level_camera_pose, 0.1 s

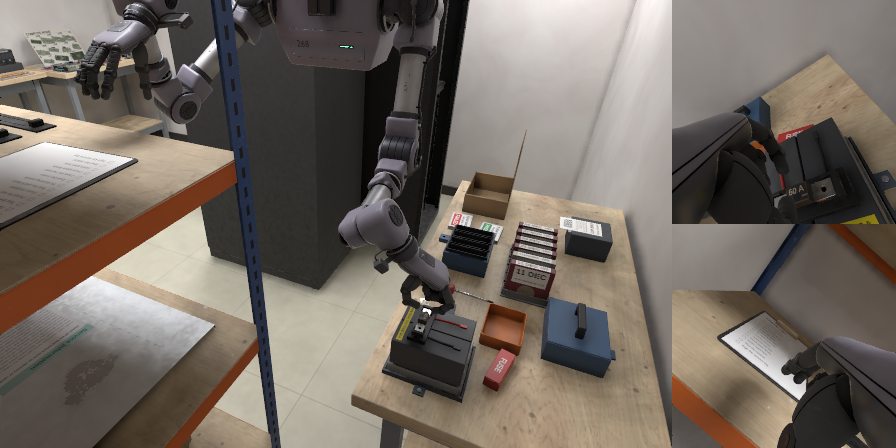R -408 212 833, -11 97 -23, -33 -26 -91, 96, tips 15 -12 123, 26 105 124, 5 106 125, -16 106 122, -40 102 103. L 190 615 664, 0 100 0, -98 0 21, 11, tips 15 -28 109, 22 -65 110, 5 -43 74, -11 -40 66, -27 -38 59. Base. Camera 755, 0 52 85, 100 0 0
R398553458489597477467474409096t500500500i500500500m500500500r500500500l500500500 L547654416500600500402500521011t500500500i500500500m500500500r500500500l500500500 B500500500

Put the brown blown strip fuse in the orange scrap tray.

L547656416500600500402500521013t500502500i500498500
